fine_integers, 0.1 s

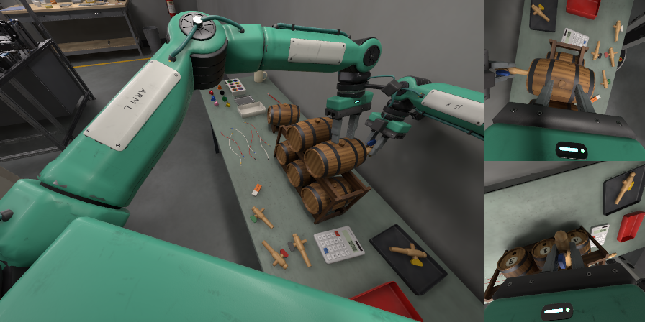R 676 -316 226, -29 9 -95, -83 -51 21, 22. L 589 -173 331, -27 -22 -94, -58 81 -2, 45. Base. Camera 133 17 681, 62 17 -77, 26 -96 0
67569,-31617,22596,26344,-15140,-4670,2240,58856,-17274,33078,8503,-26693,1805,4459,0,0,0

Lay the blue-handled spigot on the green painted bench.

67056,-32792,21335,25518,-16729,-3451,11,58350,-16387,33935,9211,-25984,3350,7402,-2,0,3
